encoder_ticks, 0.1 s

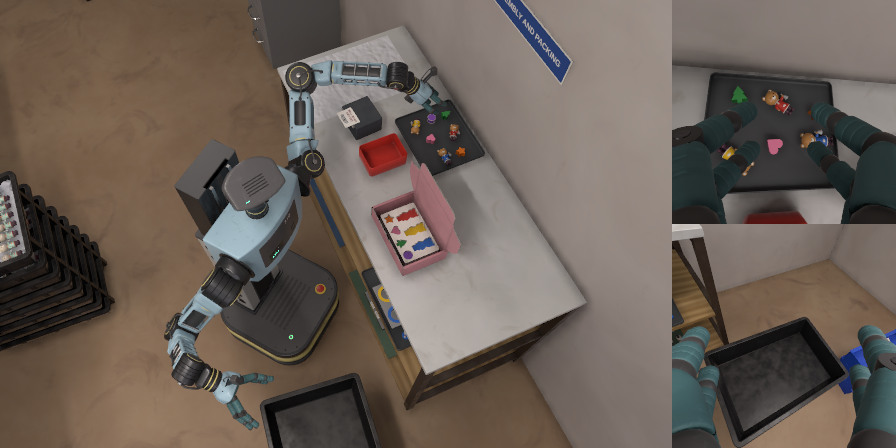R joints -29 24 80 141 88 -89 58, 316 -444 936, 84 13 -53, 27 -94 20, 112, tips 19 -66 131, 19 66 131, -19 66 131, -19 -66 131. L joints 53 135 -53 104 -78 53 -52, 321 677 1011, 51 43 -75, 77 -61 17, 41, tips 19 29 131, 19 -28 131, -19 -28 131, -19 28 131. Torso joints 543. Base. Camera 668 -530 2519, -25 38 -89, 87 49 -3
1719,2327,2953,3658,3053,1039,2709,112,19,-66,131,19,66,131,-19,66,131,-19,-66,131,2651,3587,1447,3235,1158,2652,1458,41,19,29,131,19,-28,131,-19,-28,131,-19,28,131,543,0,0,2048

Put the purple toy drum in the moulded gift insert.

1719,2327,2953,3658,3053,1039,2709,112,19,-66,131,19,66,131,-19,66,131,-19,-66,131,2572,3556,1389,3191,1067,2593,1629,41,19,28,132,19,-29,131,-19,-29,131,-19,29,131,543,0,0,2048
